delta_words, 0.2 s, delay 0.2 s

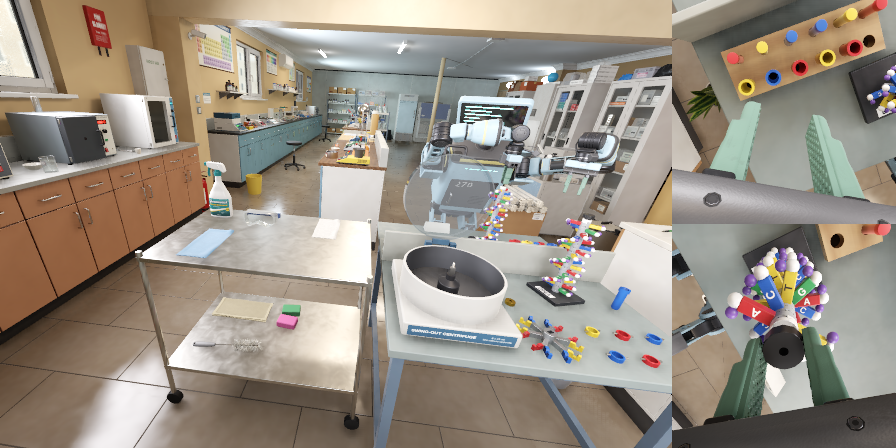R 791 283 1254, 1 100 0, -25 0 -97, 28. L 1012 284 1135, -16 97 -19, -77 0 64, 36. Base. Camera 618, 2 40 92, 100 -6 0

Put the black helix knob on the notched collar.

R down 4 close 10 L right 0 B500500500
